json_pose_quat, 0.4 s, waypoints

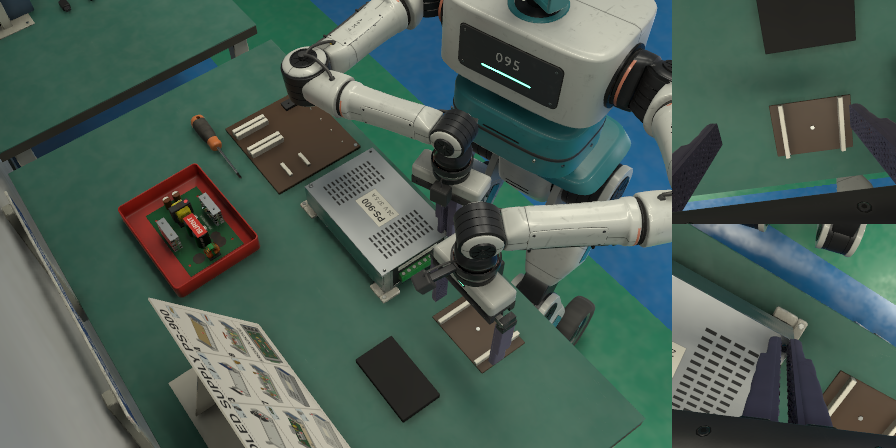R 338 24 84, 0 0 -100, -12 99 0, 7. L 519 191 167, 0 0 -100, -26 -97 0, 128. Base. Camera 1035 475 1267, -40 -43 -81, -65 75 -8
{"right": {"position": [0.338, 0.024, 0.084], "rotation": [0.001, 0.059, -0.998, 0.001], "gripper": 0.007}, "left": {"position": [0.519, 0.191, 0.167], "rotation": [0.000, -0.992, 0.129, 0.000], "gripper": 0.128}, "base": [0.000, 0.000, 0.000]}

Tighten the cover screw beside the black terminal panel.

{"right": {"position": [0.338, 0.025, 0.084], "rotation": [0.001, -0.384, -0.923, 0.001], "gripper": 0.000}}
